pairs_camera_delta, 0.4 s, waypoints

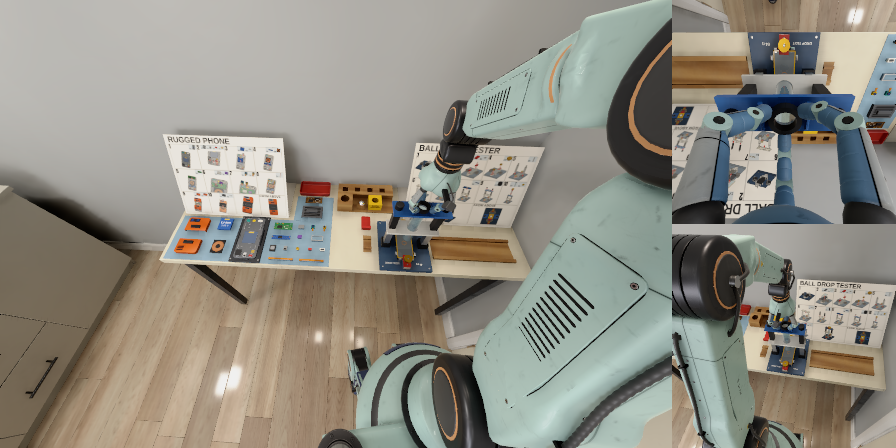R 247 -52 626, 0 53 85, -84 -46 29, 34, tips 0 -24 146, 23 13 146, -22 13 146. Base. Camera 744, 0 -55 -84

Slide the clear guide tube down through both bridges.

position x=+0 y=+0 z=+0 grip=+18 thumb thumb_x=+0 thumb_y=-13 thumb_z=+0 index index_x=+10 index_y=+6 index_z=+0 middle middle_x=-11 middle_y=+6 middle_z=+0 | base forward=+0 left=+0 turn_left=+0.0
